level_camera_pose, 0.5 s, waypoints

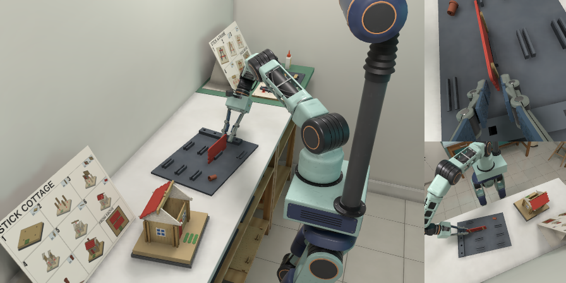R 65 962 1594, -33 77 -55, -86 0 51, 20. Base. Camera 1023, 0 53 85, 100 0 0
R516740649467577445414500551020 B500500500

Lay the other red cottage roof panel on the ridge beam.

R516741649467577445414501551000
